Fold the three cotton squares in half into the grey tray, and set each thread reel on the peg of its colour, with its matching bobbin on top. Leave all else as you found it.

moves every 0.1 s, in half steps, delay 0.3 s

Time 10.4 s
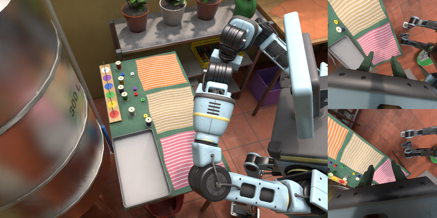C556 R562682410500600500593501464049e605662463 L545682364500600500593500464049e540662296

B524464561
B523466560
B522467557
B521468555
B520469553
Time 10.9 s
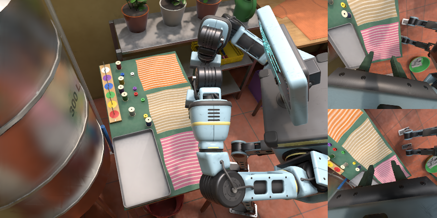C556 R543682408500600500599500487049e572662470 L537682359500600500599500487049e548662292

B519470550
B518472547
B517474544
B515476541
B514478537
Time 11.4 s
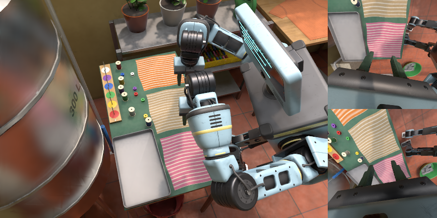C556 R528682403499600500600501507049e544662469 L531682353500600500600500507049e556662290

B512481533
B511483529
B509485526
B508487522
B506489517
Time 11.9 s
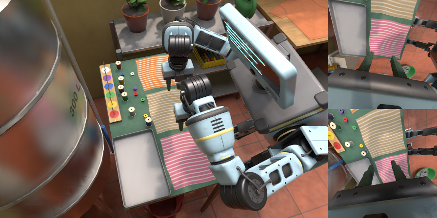C556 R518682398500600500598501520049e525662465 L528682349500600500598500520049e561662289

B505492513
B503495509
hold
hold
R503500498 L502500499
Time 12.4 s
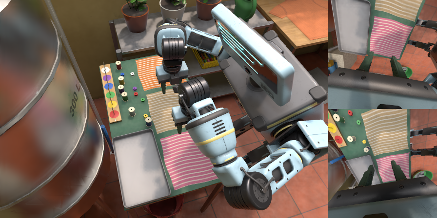C556 R514682395500600500596501526049e516662463 L527682347500600500596500526049e564662289

R509510492e503492501 L507510493e513494487
R515520483e507482500 L516520484e524492471
R525528473e509476496 L525528476e536488461
R533536467e512472492 L528536471e544482458
R536546463e508478487 L532546466e546494454
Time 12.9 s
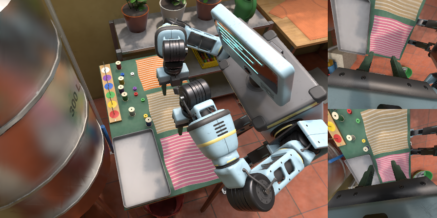C556 R515684393500600500597500526049e517661463 L529684345500600500596500526049e566661286

R536550463e501496477 L532550466e539514454
R536554463e495510472 L531552467e532526459
R532556466 L529554468
R530554470 L527556472
R530556472 L525556476
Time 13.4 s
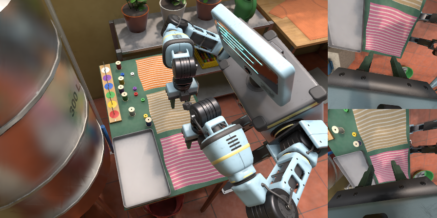C556 R525697383500600500596500526049e518657457 L537697337500600500596500526049e578662275

R525558476 L521558478
R521560478 L518558480
R516560481 L515558483e521524481
R514560485 L513560487
R510560490 L509560492
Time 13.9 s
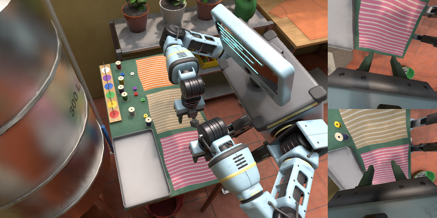C556 R532713376500600500596500526049e516664450 L544713330500600500596500526049e584672266

R507560493 L505560494
R504562495 L502562496500502500500
R502562499500502500500 L502562499
R501558502 L500558500
R501554502 L500552500
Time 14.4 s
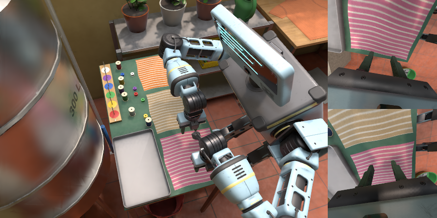C556 R535730373500600500597500526049e514673446 L546730327500600500597500526049e587680263

R500544500 L500544500
R500530500 L500532500
R500516500 L500516500
hold
L500500500
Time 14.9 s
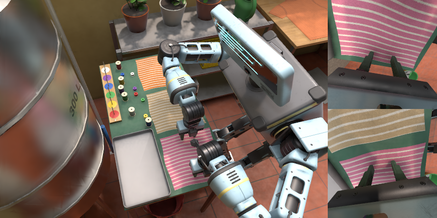C556 R535743373500600500597500525049e513680445 L546743327500600500597500525049e587687263

hold
R499500498
R497506499 L500506500
R497510499 L500510500
R497512499 L498512501
R497512499 L498512501
R497510499 L500510500
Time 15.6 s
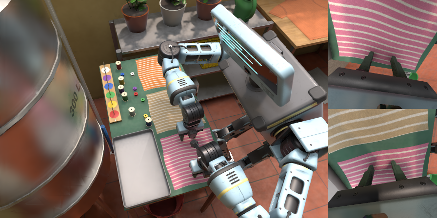C556 R535744373500600500597500525049e513681445 L547744327500600500597500525049e587688262

R500508500 L500506500
L499506498
R500506500 L499506498
L499506498
L500506500
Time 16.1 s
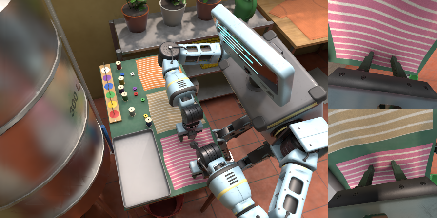C556 R534746373500600500597500525049e513682445 L547747328500600500597500525049e586689263

hold
hold
hold
R500506500500500500495 L499506498500500500495
hold
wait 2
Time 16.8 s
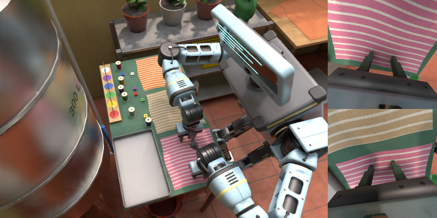C556 R534746373500600500597500525049e512682445 L546747327500600500597500525048e586689263

R498506501500500500496 L499504498500498500496
hold
R498506501500498500494 L500506500500500500495
hold
R498506501500500500496 L500506500500500500495
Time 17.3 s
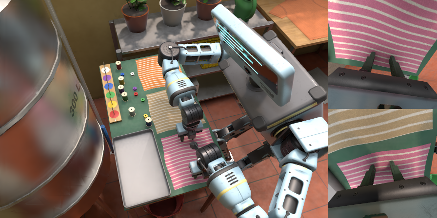C556 R534746373500600500597500525041e512682445 L546747327500600500597500526041e586689263

hold
R500506500500500500495 L497506499500500500495
hold
R498506501502500499495 L499504498500500500496
hold
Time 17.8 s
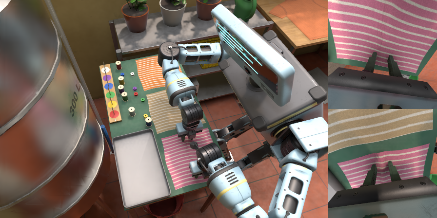C556 R534746373500600499597500526028e512682445 L547747327500600500597500526028e586689263

R498506501500500500496 L500506500501500502495
hold
R501506502500500500495 L500506500500500500495
hold
R500506500502500499496 L497506499500502500496
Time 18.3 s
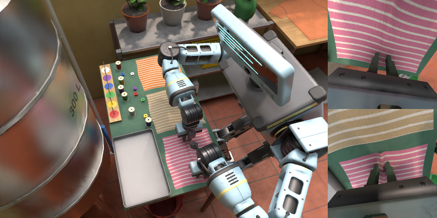C556 R534746373500600499597500526020e512682445 L547747327499600500597501526019e587689262

hold
R498508501500500500497 L497504499500500500497
hold
R500506500500500500497 L499506498500500500497
hold
